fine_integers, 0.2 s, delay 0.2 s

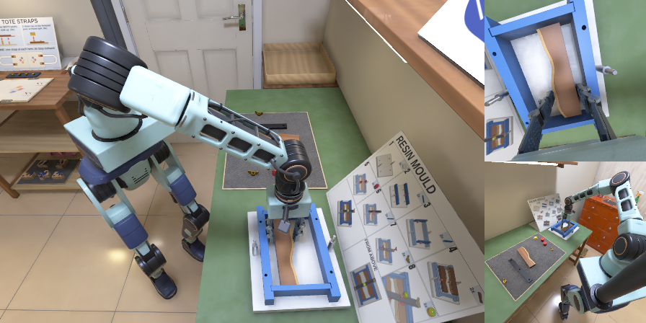R 582 109 57, 1 1 -100, -73 -68 -1, 55. Base. Camera 765 -234 709, -49 52 -70, 76 65 -4
58232,10947,5657,-28748,12444,-60,5544,0,0,0

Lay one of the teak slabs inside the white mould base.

58193,10923,8229,-28747,12451,-68,5554,0,1,-1
